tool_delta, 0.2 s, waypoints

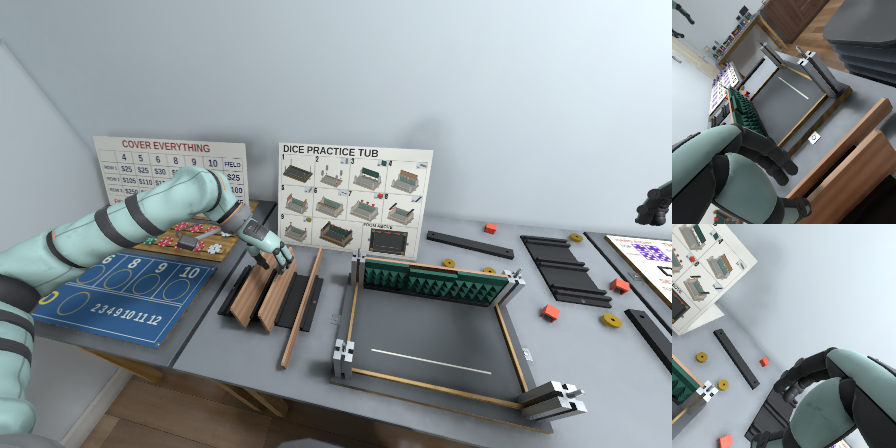R 387 195 188, 0 100 0, 19 0 98, 40, tips 12 13 105, 20 66 105, 6 66 105. L -147 386 296, 0 100 0, -98 0 20, 22, tips 13 -22 105, 20 -56 105, 6 -57 105. Base. Camera 516, -2 67 74, 100 3 0

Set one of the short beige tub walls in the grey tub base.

R500500499t500500500i500500500m500500500 L500500520500501500497t500497500i500501500m500503500
